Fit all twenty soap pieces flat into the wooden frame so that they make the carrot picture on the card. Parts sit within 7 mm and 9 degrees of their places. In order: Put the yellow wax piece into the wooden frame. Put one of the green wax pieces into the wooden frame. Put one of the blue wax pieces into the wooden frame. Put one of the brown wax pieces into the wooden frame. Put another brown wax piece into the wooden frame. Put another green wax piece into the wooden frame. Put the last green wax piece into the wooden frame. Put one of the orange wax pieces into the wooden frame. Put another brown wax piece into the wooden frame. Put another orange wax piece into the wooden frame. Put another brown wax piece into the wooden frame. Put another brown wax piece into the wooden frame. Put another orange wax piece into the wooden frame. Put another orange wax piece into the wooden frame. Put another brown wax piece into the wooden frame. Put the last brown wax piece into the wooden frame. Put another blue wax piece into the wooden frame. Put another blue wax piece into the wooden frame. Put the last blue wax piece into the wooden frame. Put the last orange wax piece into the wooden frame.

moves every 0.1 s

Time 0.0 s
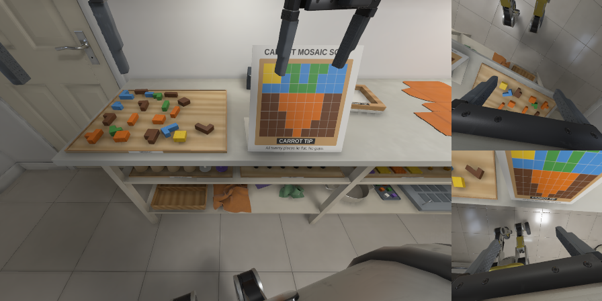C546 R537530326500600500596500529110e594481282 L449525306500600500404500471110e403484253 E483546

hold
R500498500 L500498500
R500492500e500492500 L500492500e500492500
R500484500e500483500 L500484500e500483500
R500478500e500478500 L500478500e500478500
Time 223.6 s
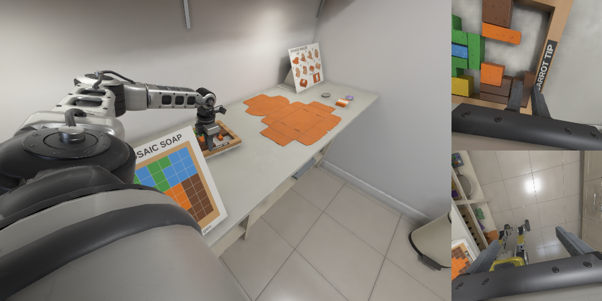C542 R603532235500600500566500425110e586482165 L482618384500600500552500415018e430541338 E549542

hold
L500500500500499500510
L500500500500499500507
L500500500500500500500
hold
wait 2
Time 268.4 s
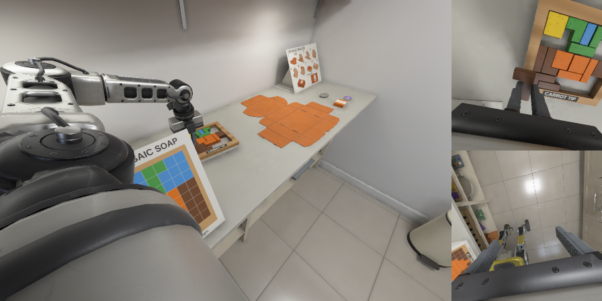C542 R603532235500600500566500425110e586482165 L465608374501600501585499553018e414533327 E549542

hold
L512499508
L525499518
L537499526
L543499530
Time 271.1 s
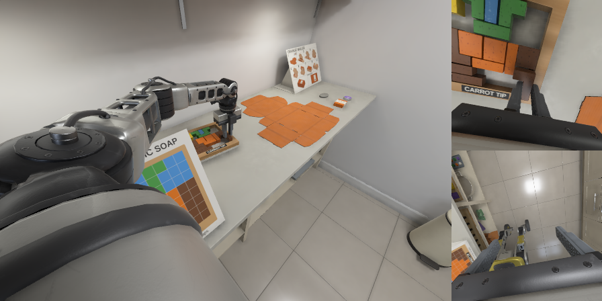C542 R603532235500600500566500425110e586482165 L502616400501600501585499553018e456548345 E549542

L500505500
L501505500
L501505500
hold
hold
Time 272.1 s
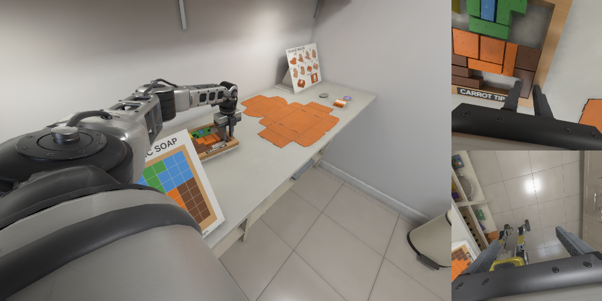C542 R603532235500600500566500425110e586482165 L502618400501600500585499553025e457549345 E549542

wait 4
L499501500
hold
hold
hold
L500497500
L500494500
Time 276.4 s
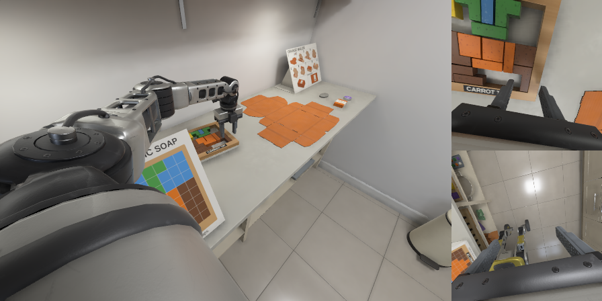C542 R603532235500600500566500425110e586482165 L504613400501600501589499546050e456547346 E549542

L521481492500534500500
L524483491500539500500
L524485490501538501500
L521487491501532500500
L518488492500524500500
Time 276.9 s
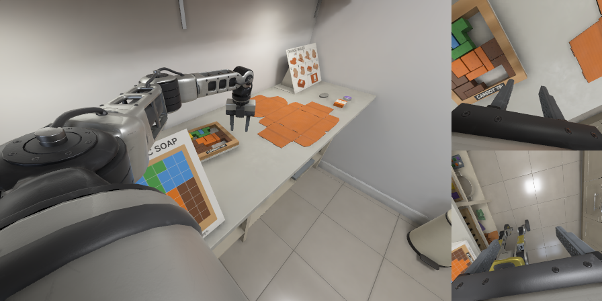C542 R603532235500600500566500425110e586482165 L515604395501600501598499482050e461543347 E549542

L511493496500512500500
L504498499500504500500
hold
hold
L500500500
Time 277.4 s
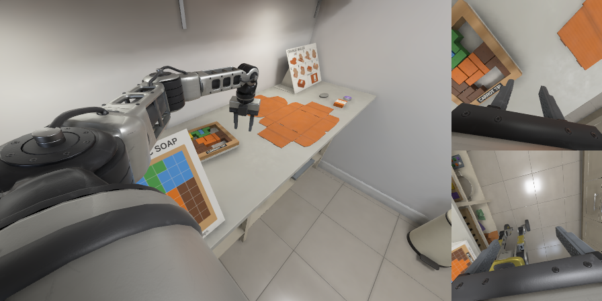C542 R603532235500600500566500425110e586482165 L518602394501600501596499471050e463543347 E549542

B496500505
B490500514
B483500524
R498499500 L497499500 B477499534
B471499543
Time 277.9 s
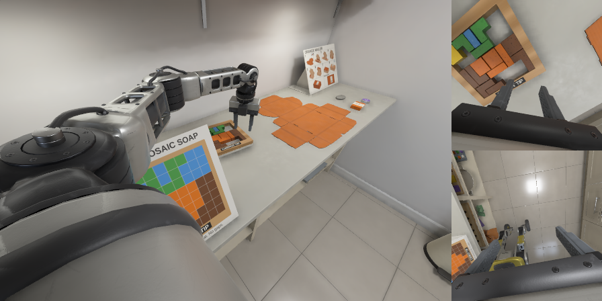C542 R603532235500600500566500425110e586482165 L518602394501600501596499471050e463543347 E549542

B465498551
B460498558
L499499499500499500500 B456497565
R499500500 L499500500 B452497570
L499500500 B449497575
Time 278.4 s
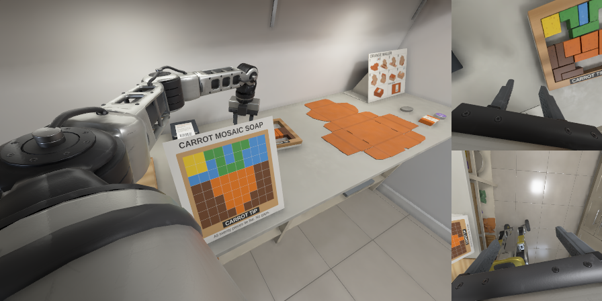C542 R603532235500600500566500425110e587482164 L518602394501600501596499472050e468543349 E549542

B447496578
B446496580
B445496580
R501500500 B446496580
B447496578
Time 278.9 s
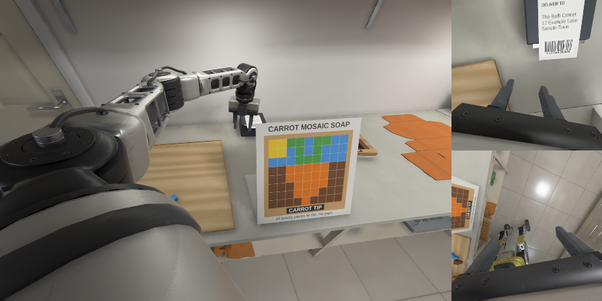C542 R603532236500600500566500425110e587482165 L518602394501600501596499472050e469543349 E549542

B449496575
B452497571
B456497565
B460498559
R501500499 B465498552
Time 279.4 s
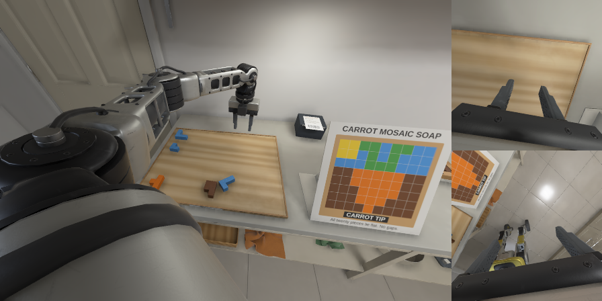C542 R603532236500600500566500425110e587482165 L518602394501600501596499472050e467543349 E549542

L501500500 B471499543
L502500500 B477499534
B483500525
R501501500 B489500515
R501501499 L502500500 B496500506
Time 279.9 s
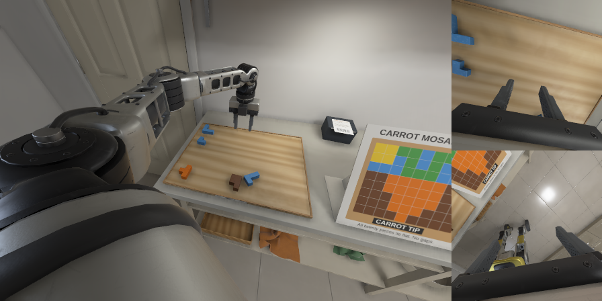C542 R603532235500600500566500425110e587482165 L518602394501600501596499472050e463543347 E549542

hold
hold
hold
hold
L499500500500501500500
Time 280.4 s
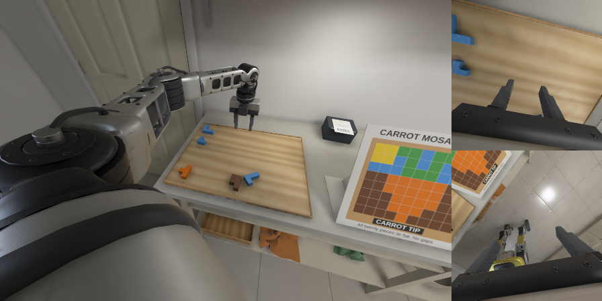C542 R603532235500600500566500425110e586482165 L518602394501600501596499472050e463543347 E549542

hold
hold
L499500498
L497502485
L495505469
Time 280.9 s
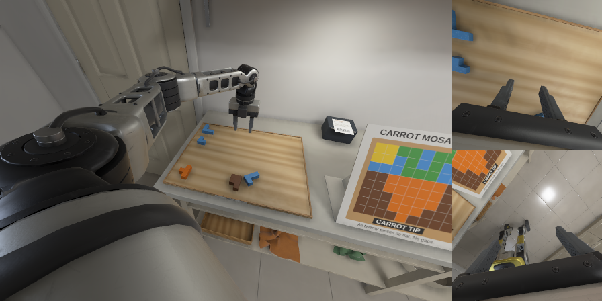C542 R603532235500600500566500425110e586482165 L517602389501600501596499471050e460543346 E549542

L491508454
L489509443
L488510438500501500500
L488510436499501500500
L488512436
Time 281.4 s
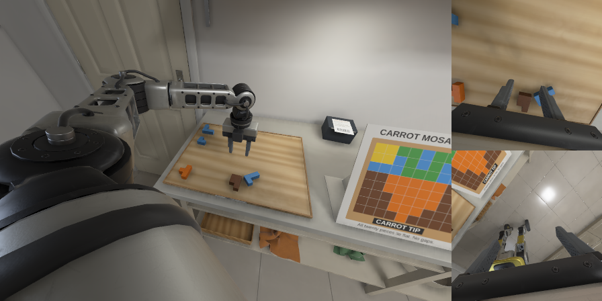C542 R603532235500600500566500425110e586482165 L512607358501600501596499470050e442543343 E549542

L489514440
L492518453
L495519468499501500500
L497513484
hold
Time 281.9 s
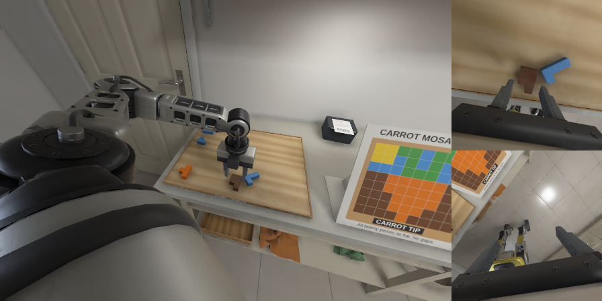C542 R603532235500600500566500425110e586482165 L508615340501600501595499470050e437544341 E549542

L500500499
hold
L500501500
L500508501
L500516501
L500517501
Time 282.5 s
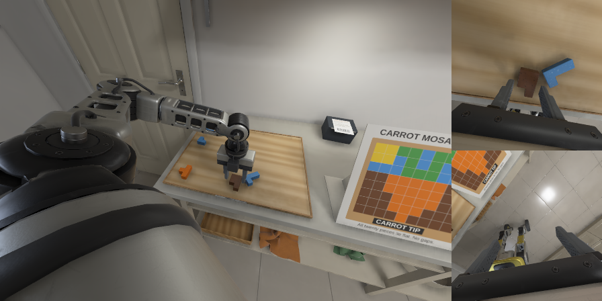C542 R603532235500600500566500425110e586482165 L508619340501600500595499470050e438546341 E549542

L501514500
L500509500
hold
hold
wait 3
L501499500
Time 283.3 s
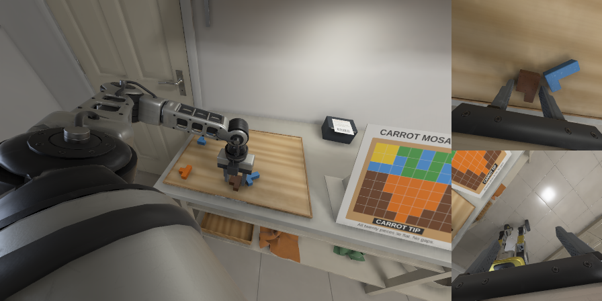C542 R603532235500600500566500425110e586482165 L508622340501600500595499470050e438547341 E549542

hold
hold
hold
L500500500500500500460
L500500500500500500460
L501500500500500500462
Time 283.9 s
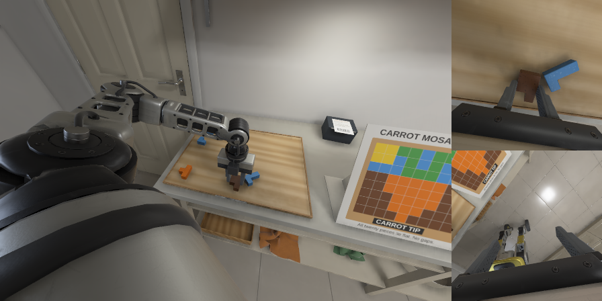C542 R603532235500600500566500425110e586482165 L508622340501600500595499470038e439547341 E549542

hold
L500500500
hold
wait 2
L500486501500501500500
L500471504500502500500
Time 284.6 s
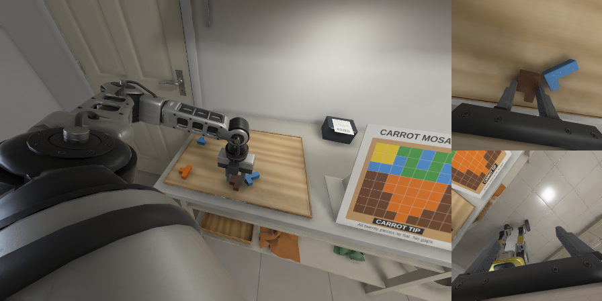C542 R603532235500600500566500425110e586482165 L508620340501600500595499469038e438546341 E549542

L503464518500508500500
L506465534500514500500e504488503
L509472548500519501500
L510481554501522501500
L511488556501524500500
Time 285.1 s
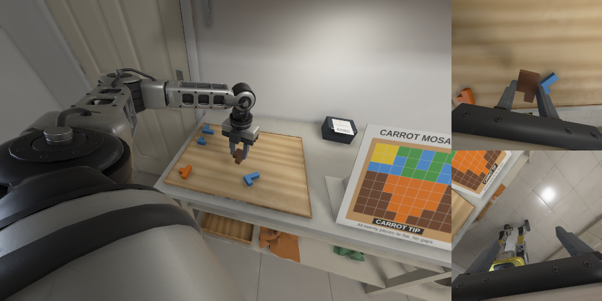C542 R603532235500600500566500425110e586482165 L512604360501600500583500445038e442542343 E549542

L510490557501525500500
L510491558501523500500
L511492557501520500500
L509494547501516500500
L506495535501510500500
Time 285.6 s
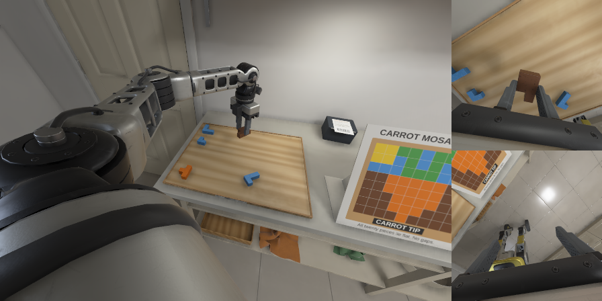C542 R603532235500600500566500425110e586483165 L517599389501600499556499417038e458542346 E549542

L503497520502505500500
hold
hold
hold
hold
hold
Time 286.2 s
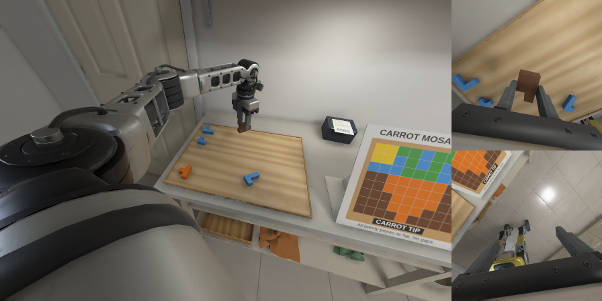C542 R603532235500600500566500425110e586483165 L518599394501600501552500415038e462542347 E549542

hold
L500501501
hold
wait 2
B502500498
B506500491
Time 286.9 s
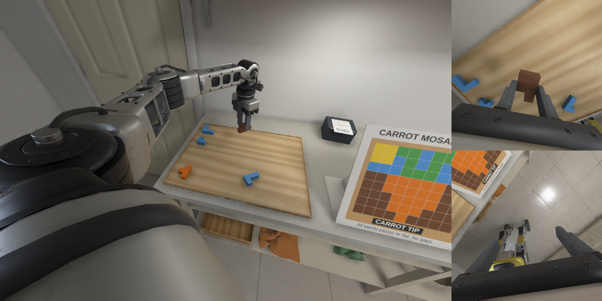C542 R603532235500600500566500425110e586483165 L518599394501600501552500415038e462542347 E549542

L501500500 B512500481
B519499471
L502500500 B525499462
L502500500 B530499453
R501500499 B535499445
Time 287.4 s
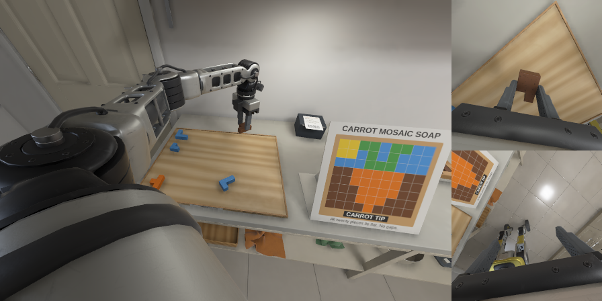C542 R603532235500600500566500425110e586483166 L519599394501600501552500415038e459542345 E549542

L501500500 B540498439
B545497433
R501501500 B548497428
L501500500 B550496423
R500500499 B551496421
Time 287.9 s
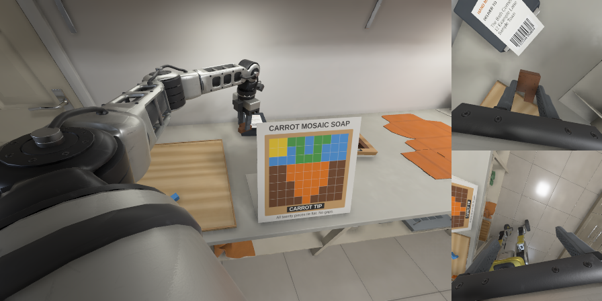C542 R603532235500600500566500425110e586483165 L519599394501600501552500415038e457542344 E549542

B552496420
B552496420
B551496420
B549496423
B547497426
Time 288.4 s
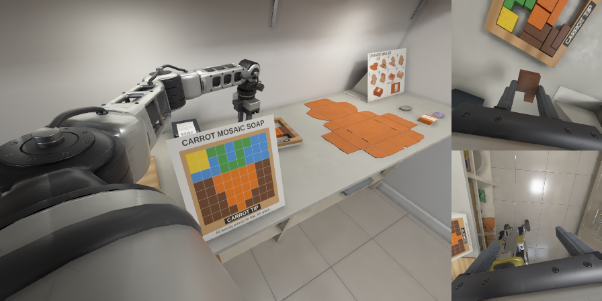C542 R603532235500600500566500425110e586483165 L519599394501600501552500415038e458542344 E549542

B545497431
B541498437
R500500500 B536498445
B531499452
B526499460
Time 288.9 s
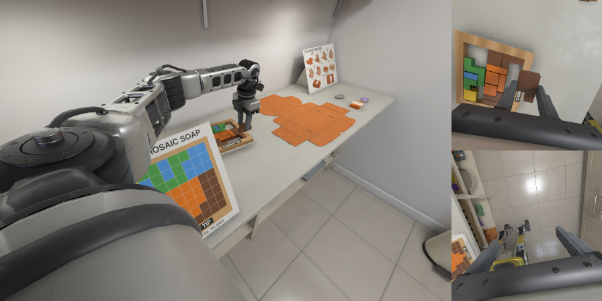C542 R603532235500600500566500425110e586483165 L519599394501600501552500415038e460542345 E549542

L499500500 B520499469
R499500500 L498500500 B513500479
R499500500 B507500489
R498499501 L497499500
hold
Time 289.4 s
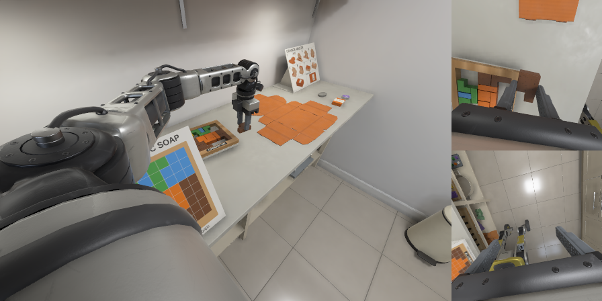C542 R603532235500600500566500425110e586483165 L518599394501600501552500415038e463542347 E549542

hold
hold
hold
L486506502
L472512504500499500500
L464516505
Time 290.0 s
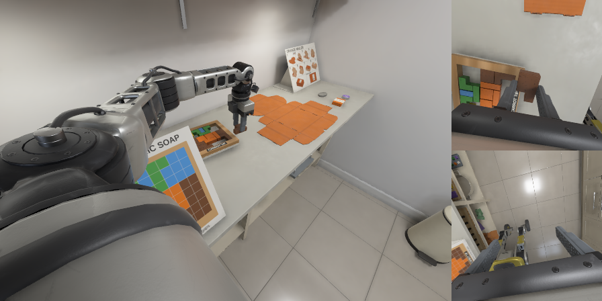C542 R603532235500600500566500425110e586482165 L512601395501600501553500415038e458543346 E549542

L465517505500499500500
L469516504500499500500
L474514503
L480513503
L487512502
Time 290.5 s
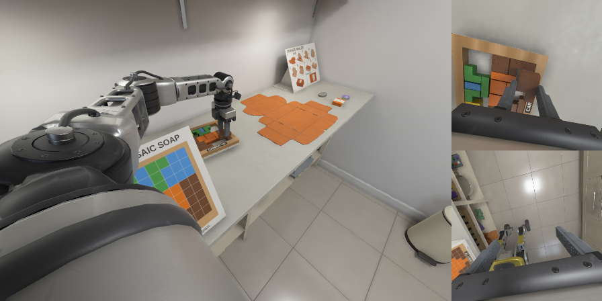C542 R603532235500600500566500425110e586483165 L497610397501600501554500416038e447544344 E549542

L494512501
L498510501
L500506500
hold
hold
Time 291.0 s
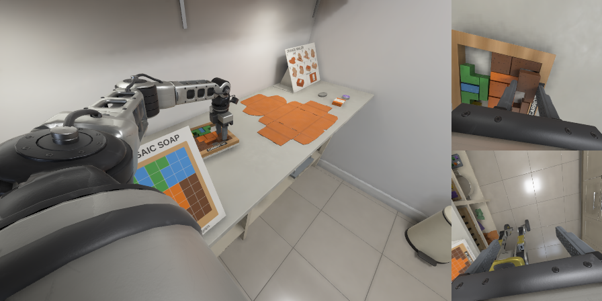C542 R603532235500600500566500425110e586482165 L495614397501600501554500416038e447546344 E549542

hold
hold
hold
L499499500
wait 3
L500500499
L500502499
L499503499
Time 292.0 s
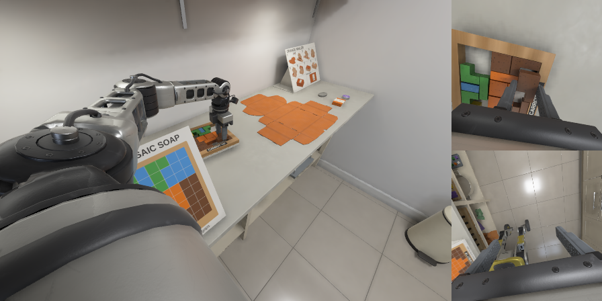C542 R603532235500600500566500425110e586482165 L495614397501600501554500416038e447546344 E549542

hold
L500502500
L500504500
L500505500
L500505500
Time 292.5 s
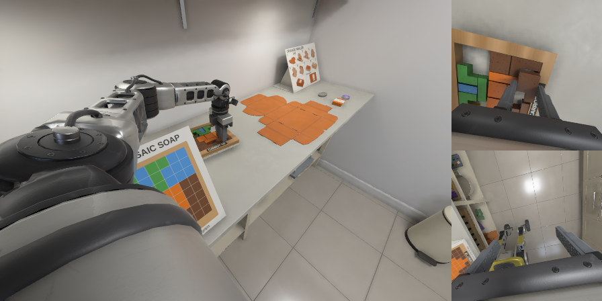C542 R603532235500600500566500425110e586482165 L495616397501600501554500416038e447546344 E549542

L501505500
L501506500
L501506501
hold
hold
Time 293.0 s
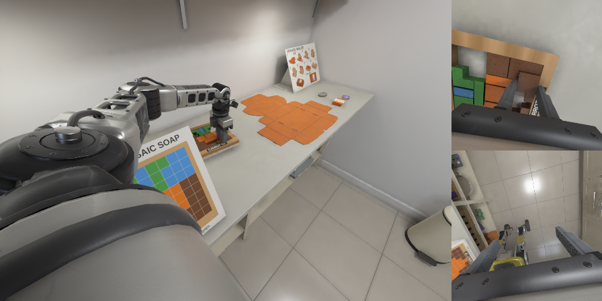C542 R603532235500600500566500425110e586482165 L495619397501600501554500416038e448547344 E549542

L500500500
hold
L500500500500500500510
L500500500500500500506
hold
hold
